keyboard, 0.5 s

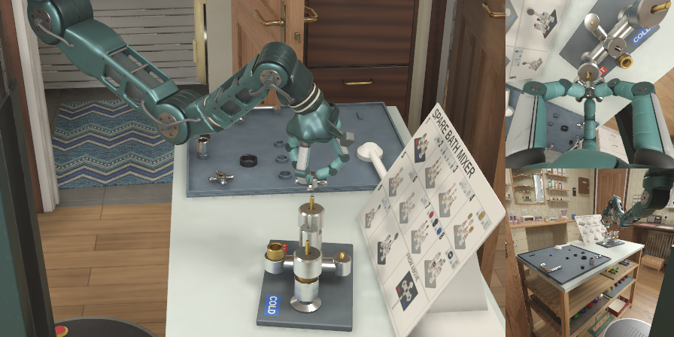R 104 766 1346, -1 100 0, -99 -1 -12, 18, tips 0 -17 137, 15 8 137, -15 9 137. Base. Camera 956, 0 48 88, 100 1 0

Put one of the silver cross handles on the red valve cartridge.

> d3 f23 x15
